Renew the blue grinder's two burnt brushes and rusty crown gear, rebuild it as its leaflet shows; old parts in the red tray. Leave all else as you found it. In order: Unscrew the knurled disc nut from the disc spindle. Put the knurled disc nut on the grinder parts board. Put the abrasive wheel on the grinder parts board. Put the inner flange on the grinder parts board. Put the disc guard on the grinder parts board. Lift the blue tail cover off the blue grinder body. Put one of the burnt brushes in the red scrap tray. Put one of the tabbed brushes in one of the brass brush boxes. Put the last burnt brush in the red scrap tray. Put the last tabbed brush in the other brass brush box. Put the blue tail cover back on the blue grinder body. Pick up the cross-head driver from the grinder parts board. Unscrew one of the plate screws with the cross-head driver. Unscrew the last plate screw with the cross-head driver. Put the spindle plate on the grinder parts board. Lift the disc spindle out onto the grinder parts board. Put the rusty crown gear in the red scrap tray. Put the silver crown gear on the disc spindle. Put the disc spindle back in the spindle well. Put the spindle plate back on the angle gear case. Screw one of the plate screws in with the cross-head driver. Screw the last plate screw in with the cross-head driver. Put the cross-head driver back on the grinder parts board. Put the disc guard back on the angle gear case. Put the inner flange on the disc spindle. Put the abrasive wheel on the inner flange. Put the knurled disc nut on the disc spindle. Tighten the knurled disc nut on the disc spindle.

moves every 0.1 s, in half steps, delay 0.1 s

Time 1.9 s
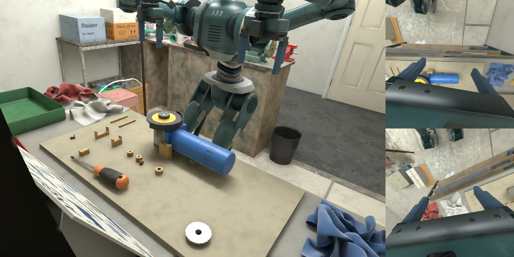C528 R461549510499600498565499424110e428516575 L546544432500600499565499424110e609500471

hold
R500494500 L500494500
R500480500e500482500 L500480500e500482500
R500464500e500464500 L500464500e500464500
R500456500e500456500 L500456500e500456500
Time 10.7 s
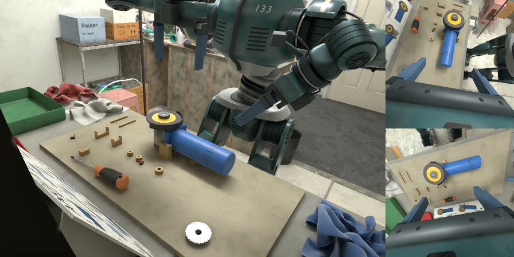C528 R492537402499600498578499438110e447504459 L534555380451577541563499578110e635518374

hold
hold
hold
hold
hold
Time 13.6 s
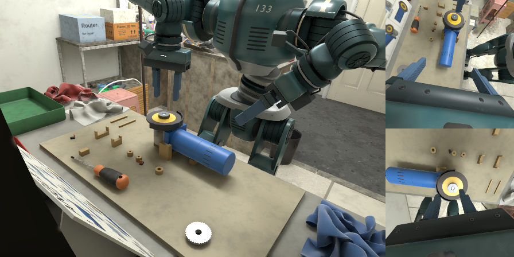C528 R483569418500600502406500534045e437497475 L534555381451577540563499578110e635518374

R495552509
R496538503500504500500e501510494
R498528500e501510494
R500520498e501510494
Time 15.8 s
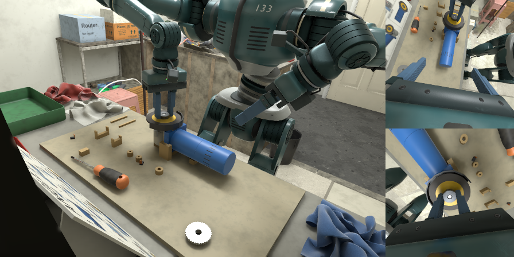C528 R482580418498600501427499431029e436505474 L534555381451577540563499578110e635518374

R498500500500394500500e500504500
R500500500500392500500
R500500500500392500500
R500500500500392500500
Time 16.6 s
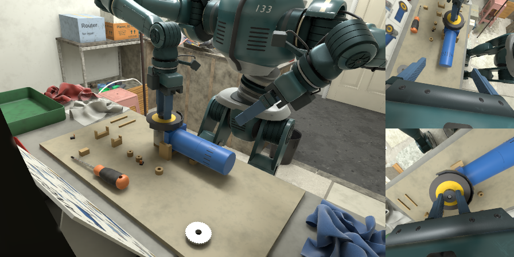C528 R483579418499600498573499431029e435508475 L534555381451577540563499578110e635518374

R498500500500392500500
R498500500500392500500e500502500
R498500500500392500500
R500500500500392500500
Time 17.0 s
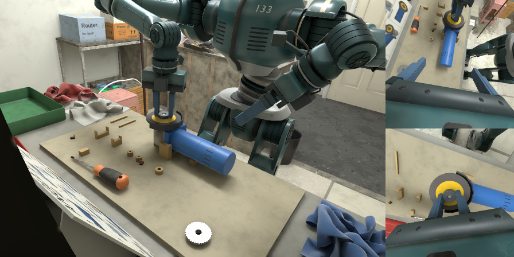C528 R483579419501600498600499506029e435509475 L534555381451577540563499578110e635518374

R500500502500400500500
R500500502500436500500
hold
hold
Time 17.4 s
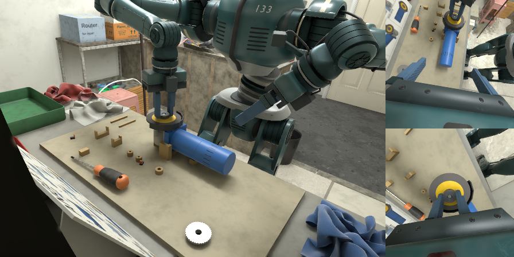C528 R483579419502600499585499552029e434510475 L534555381451577540563499578110e635518374

hold
R498500502502500500514
R498500502502500500511
R500500500500500500500
hold
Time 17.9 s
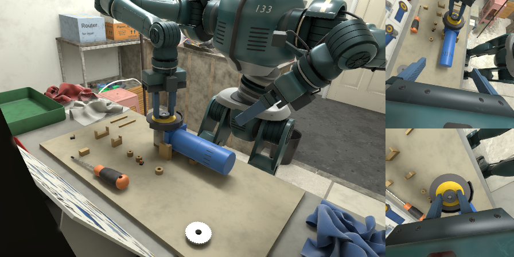C528 R483579420502600499585499552040e434510475 L534555381451577540563499578110e635518374

R502500500500524500500
R500500500500568500500e504488497
R500500500500598500500
R500498498500606500500
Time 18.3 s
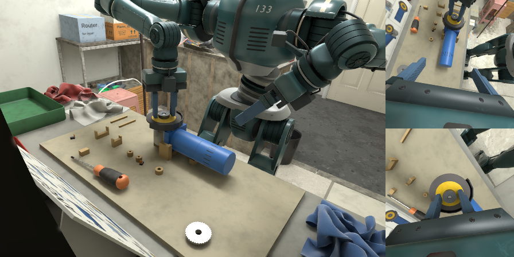C528 R483579419501600499598499521040e435509475 L534555381451577540563499578110e635518374

R500500500500608500500
R500500500500608500500
R500500500500608500500
R500500500500608500500e504488497
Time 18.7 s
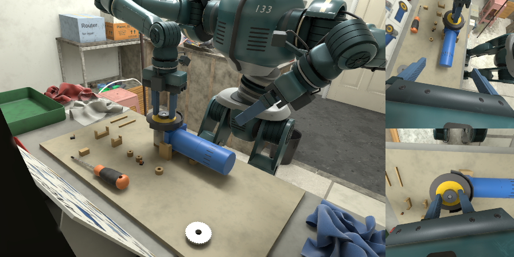C528 R483579419500600498582499443040e435508475 L534555381451577540563499578110e635518374

R500500500500608500500
R500498498500608500500
R500500500500608500500
R500500500500608500500
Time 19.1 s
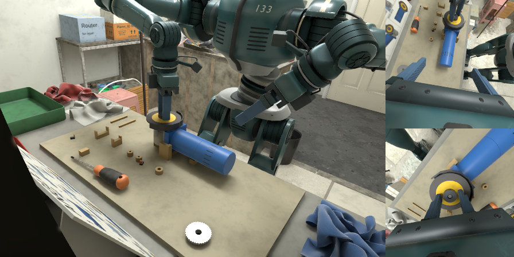C528 R483579418498600499515499401040e435506474 L534555381451577540563499578110e635518374

R500500500500608500500e504488497
R500500500500608500500
R500500500500608500500
R500502500500608500500
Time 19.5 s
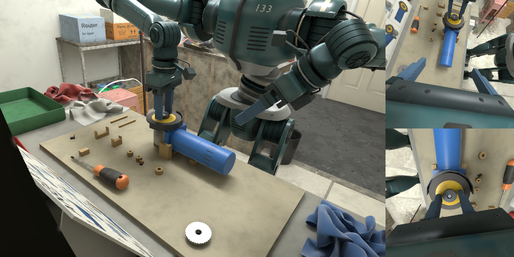C528 R482579418498600501438500422040e436505474 L534555381451577540563499578110e635518374

R500502500500608500500e504492497
R500500500500608500500
R500498500500608500500
R500498500500608500500e506486497
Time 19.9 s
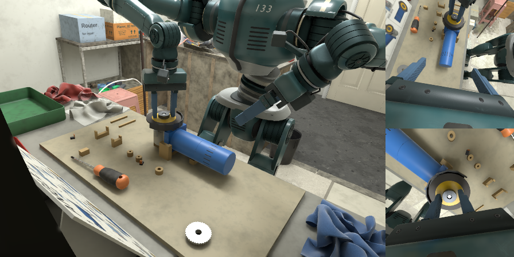C528 R482579419499600502400500492040e436503474 L534555381451577540563499578110e635518374

R500500500500608500500
R500500500500606502500
R500500500500608500500
R500500500500608500500
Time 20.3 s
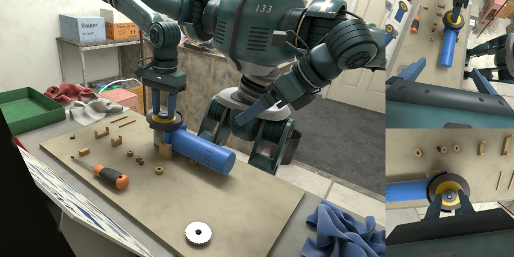C528 R482579419500600502426499567040e437501474 L534555381451577540563499578110e635518374

R500500500500608500500e508484497
R500500500500608500500
R500500500500608500500
R500500500500608500500
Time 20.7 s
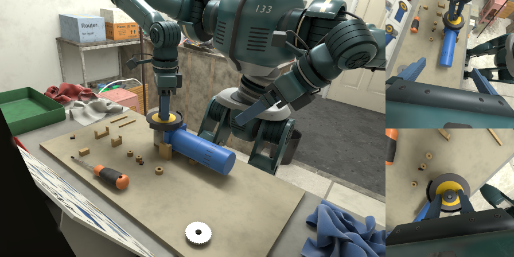C528 R482579419502600501498499600040e438498473 L534555381451577540563499578110e635518374

R500500500500582500500
R500500500500540500500
hold
hold
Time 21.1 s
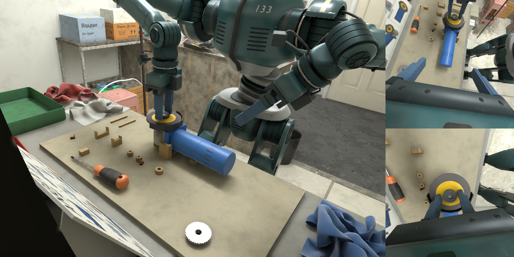C528 R483579419502600500545500589040e439497473 L534555381451577540563499578110e635518374

R500500500502500500460
hold
hold
hold
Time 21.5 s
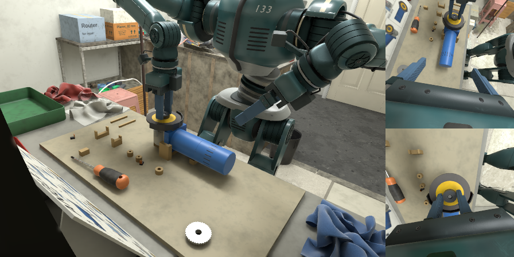C528 R483579419502600500545499589031e439497473 L534555381451577540563499578110e635518374

R500500500498474500500
R500500500500432500500e496502503
R500500500500402500500
R500500500500394500500
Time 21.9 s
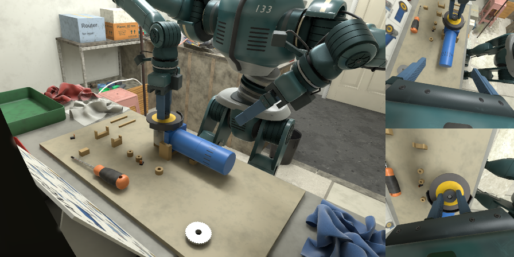C528 R483579419502600501523499597031e438497473 L534555381451577540563499578110e635518374

R500500500500392500500
R500500500500392500500
R498500500500392500500e496508503
R498500502500392498500
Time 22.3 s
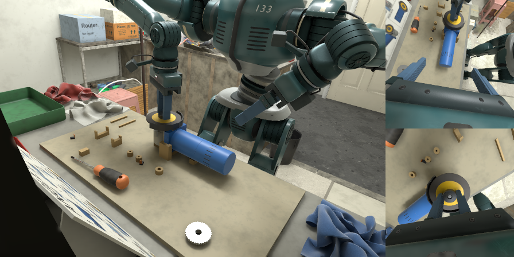C528 R482579419501600502437499577031e437501474 L534555381451577540563499578110e635518374

R498500502500392500500
R498500500500392500500
R498500500500392500500e498508500
R498500500500392500500
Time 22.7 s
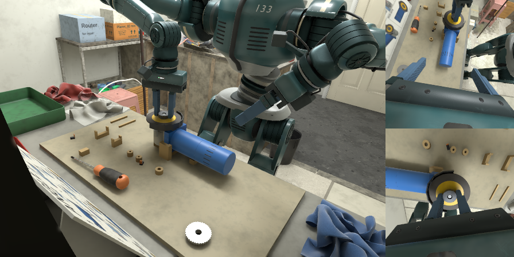C528 R482579419500600502400500506031e436503474 L534555381451577540563499578110e635518374

R498500500500392500500
R498500500500392500500
R498500500500392500500e498502502
R498500500500392500500
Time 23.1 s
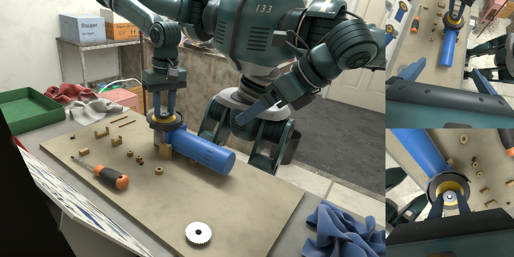C528 R482579418498600501427499432031e436505474 L534555381451577540563499578110e635518374

R498500500500392500500
R498500500500392500500
R498500500500392500500
R498500500500392500500e500502500
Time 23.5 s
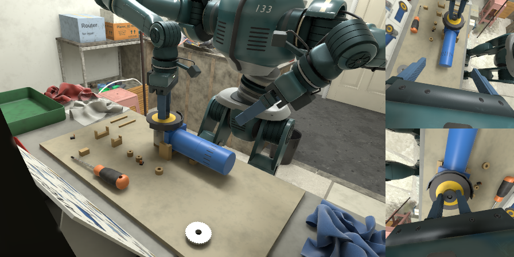C528 R483579418498600499500499400031e435507475 L534555381451577540563499578110e635518374

R498500500500392500500
R498500500500392500500
R498500500500392500500
R498500500500392502500
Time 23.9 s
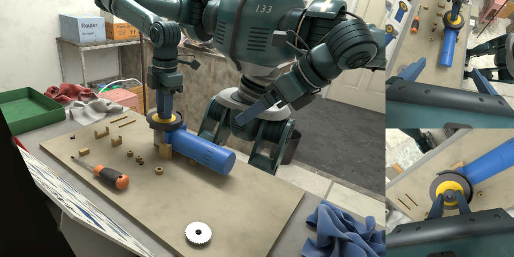C528 R483579419500600498573499432031e435508475 L534555381451577540563499578110e635518374

R498500500500392502500e502498498
R498500500500392500500
R498500500500392500500
R498500500500392500500
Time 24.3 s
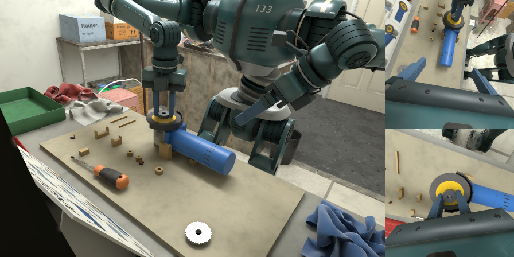C528 R483579419501600498600499506031e435509475 L534555381451577540563499578110e635518374

R500500500500416500500
R500500500500460502500
hold
R498500500500500500500
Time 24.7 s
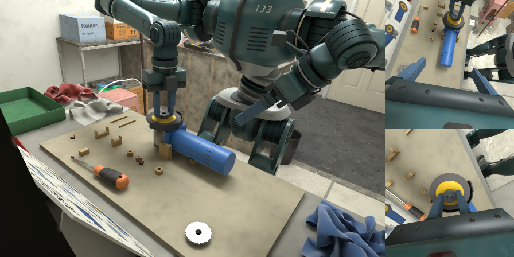C528 R483579419501600499585499552031e434510475 L534555381451577540563499578110e635518374

hold
hold
R500500500500500500515
R500500500500500500510
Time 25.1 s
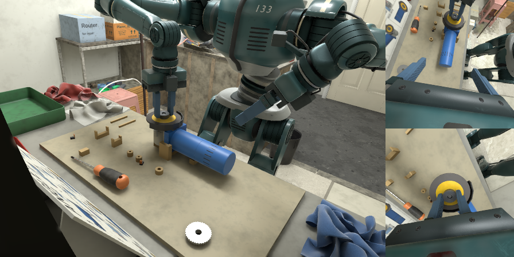C528 R483579419502600499585499552031e434510475 L534555381451577540563499578110e635518374

hold
hold
R500500500500524500500
R500500500500568500500e504488497
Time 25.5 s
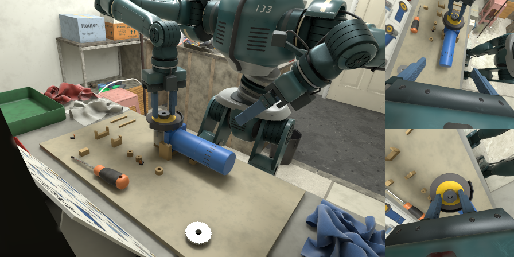C528 R483579419502600499585499552041e434510475 L534555381451577540563499578110e635518374

R500500500500598500500
R500500500500606500500
R500500500500608500500
R500500500500608500500
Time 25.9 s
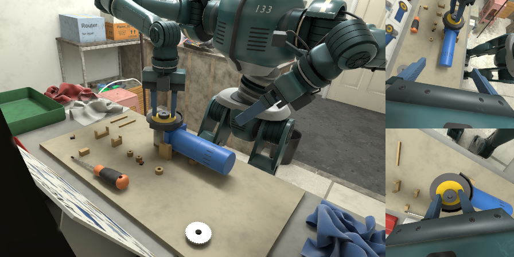C528 R483579419501600498598499481041e435508475 L534555381451577540563499578110e635518374

R500500500500608500500
R500500500500608500500e504488497
R500500500500608500500
R500500500500608500500
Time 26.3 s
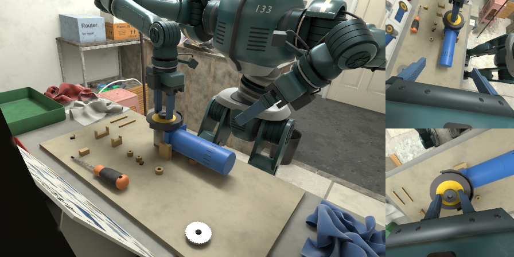C528 R483579418499600498553499415041e435507475 L534555381451577540563499578110e635518374

R500500500500608500500
R500500500500608500500
R500500500500608500500e504488497
R500500500500608500500
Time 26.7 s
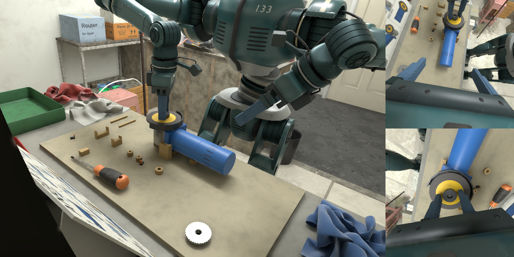C528 R482579418498600500474500403041e435505474 L534555381451577540563499578110e635518374

R500500500500608500500
R500500500500608500500
R500500500500608500500e506486497
R502500500500608500500
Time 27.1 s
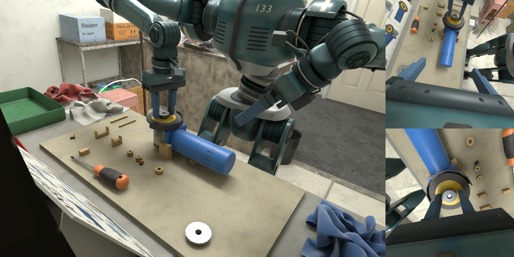C528 R482579419499600502412500453041e436503474 L534555381451577540563499578110e635518374

R500498500500606500500
R500500500500608500500
R500500500500608500500
R500500500500606502500
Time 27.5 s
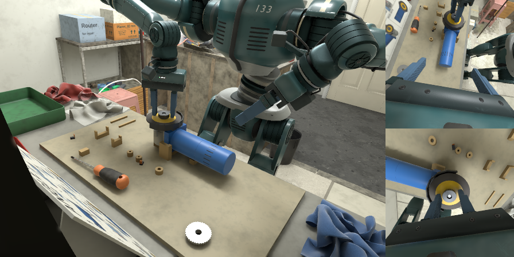C528 R482579419500600502405500532041e436502474 L534555381451577540563499578110e635518374

R500500500500608502500e507484495
R500500500500608500500
R500500500500608500500
R500500500500608500500
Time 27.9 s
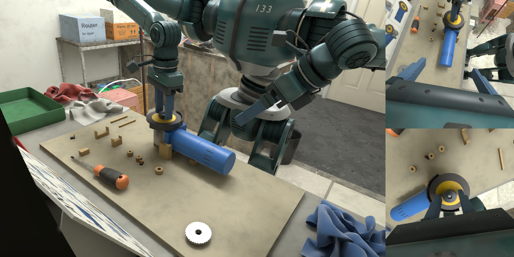C528 R482579419501600502458499591041e438499474 L534555381451577540563499578110e635518374

R500500500500608500500e506486497
R500502500500608500500
R500500500500584500500
R500500500500540500500
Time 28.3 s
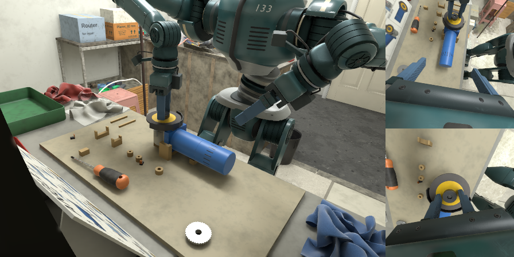C528 R483579419502600500536499593041e439497473 L534555381451577540563499578110e635518374

hold
R500500500
R500500500500498500460
hold
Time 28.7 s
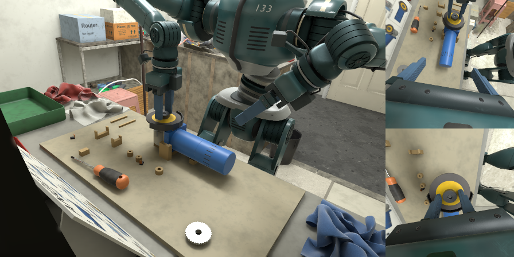C528 R483579419502600500545499589041e439497473 L534555381451577540563499578110e635518374

hold
hold
hold
hold
R500500500500476500500
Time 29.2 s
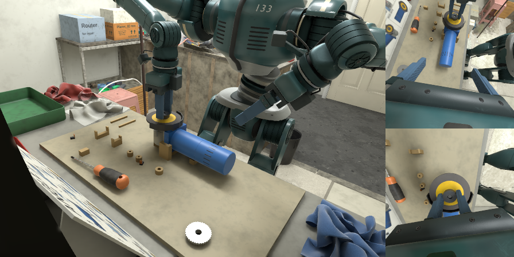C528 R483579419502600500545499589031e439497473 L534555381451577540563499578110e635518374

R500500500500432500500
R500500500500402500500
R500500500500394500500e496508503
R500500500500392500500
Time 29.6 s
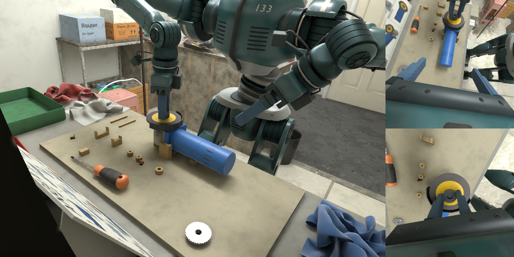C528 R482579419502600501503499600031e438499473 L534555381451577540563499578110e635518374

R500500500500392500500
R500500500500392500500
R500498500500392500500
R500498500500392500500e498506500
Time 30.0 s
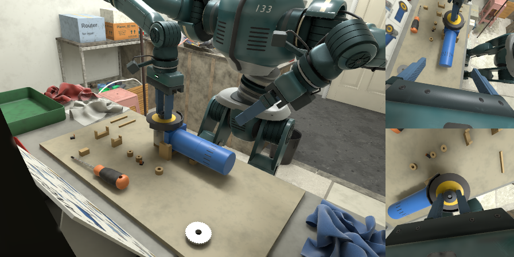C528 R482579419501600502422499563031e437502474 L534555381451577540563499578110e635518374

R500500500500392500500
R500500500500392500500
R498500500500394500500
R498500500500392500500
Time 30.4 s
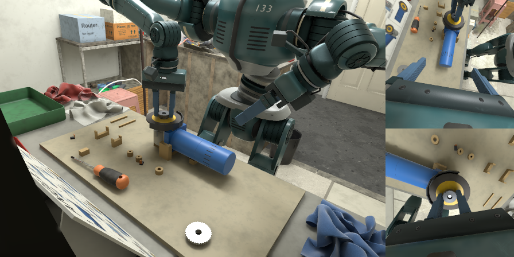C528 R482579419499600502401499486031e436504474 L534555381451577540563499578110e635518374

R498498500500392500500e500502500
R498498500500392500500
R498498502500392500500
R498498502500392500500
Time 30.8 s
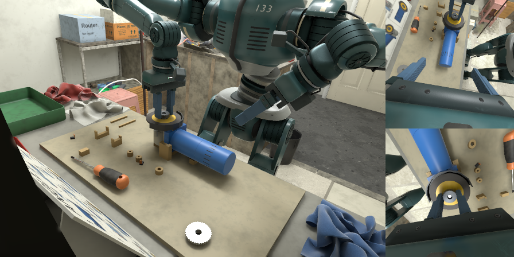C528 R482579418499600500442500418031e435505475 L534555381451577540563499578110e635518374

R498498500500392500500
R498500500500392500500e500502500
R498500500500394500500
R498500500500392500500
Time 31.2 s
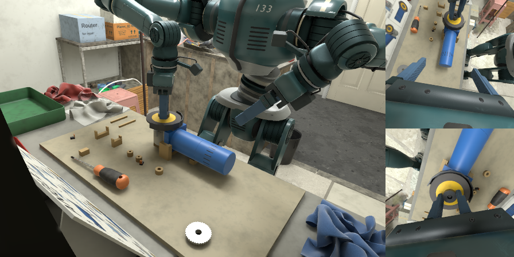C528 R483579418499600499520499402031e435507475 L534555381451577540563499578110e635518374

R498500500500392500500
R498500500500392500500
R498500500500392500500e500500500
R498498500500392500500
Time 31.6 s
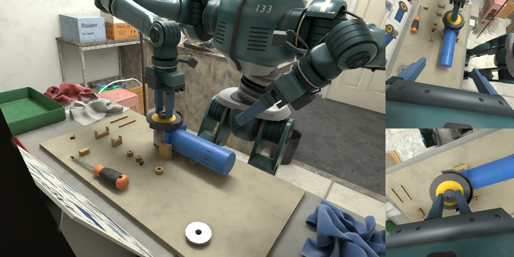C528 R483579419500600498585499447031e435508475 L534555381451577540563499578110e635518374

R498498498500392500500
R500498498500392500500
R500498498500392500500
R500498500500416500500
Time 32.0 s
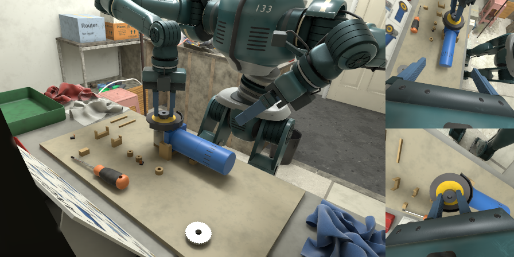C528 R483579419501600499599499516031e435509475 L534555381451577540563499578110e635518374

R500498500500460500500
R500498500500490500500e502490500
Re502490500
hold
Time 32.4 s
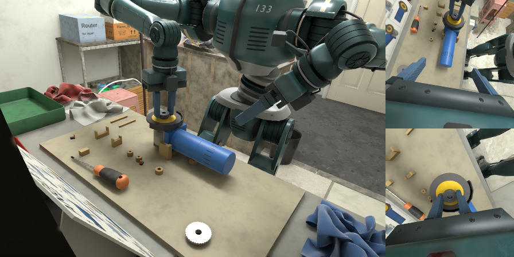C528 R483579419501600499585499552031e435509475 L534555381451577540563499578110e635518374

hold
R500498500500500500515
R500498500500500500509
R500500500
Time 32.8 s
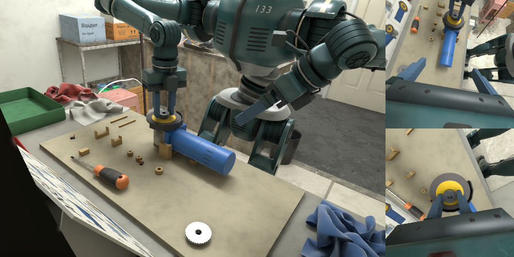C528 R483578419501600499585499552040e435509475 L534555381451577540563499578110e635518374

hold
R500502500500524500500
R500502500500568500500
R500500500500598500500
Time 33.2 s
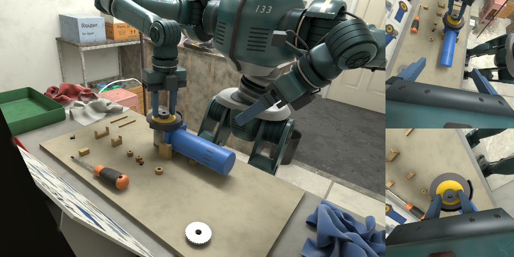C528 R483579419501600499592499539040e435509475 L534555381451577540563499578110e635518374

R500500500500606500500
R500500500500606500500e500494500
R500500500500608500500
R500500500500608500500
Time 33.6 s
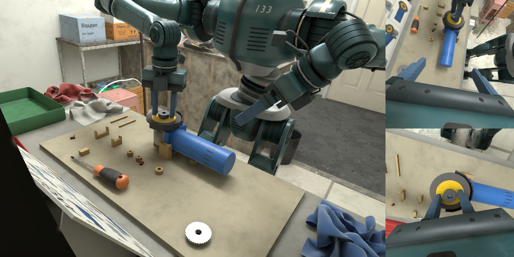C528 R483579419500600498596499471040e435509475 L534555381451577540563499578110e635518374

R500500500500608500500e502490500
R500500500500608500500
R500500500500608500500
R500500500500608500500
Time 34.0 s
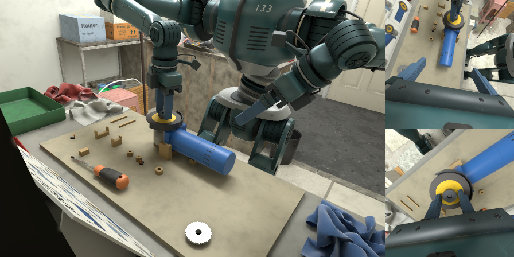C528 R483579418499600499535500406040e435507474 L534555381451577540563499578110e635518374

R500498500500608500500e502490500
R500498500500608500500
R500500502500608500500
R500500502500608500500e504488499
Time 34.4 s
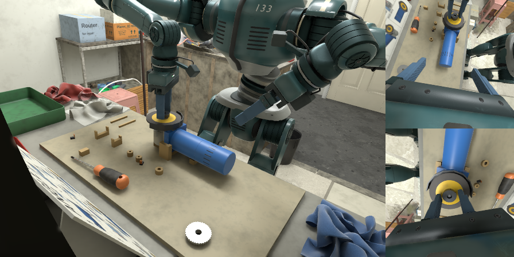C528 R482579418498600500455500411040e435505475 L534555381451577540563499578110e635518374

R500500500500606502500
R500500500500608500500
R500500500500608500500
R500500500500608500500
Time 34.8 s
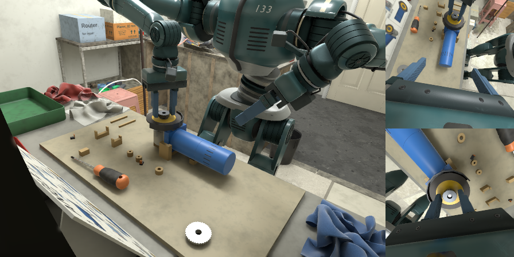C528 R482579419499600502404500472040e436503474 L534555381451577540563499578110e635518374

R500500498500608500500e506484497
R500500500500608500500
R500500500500608500500
R500500500500608500500
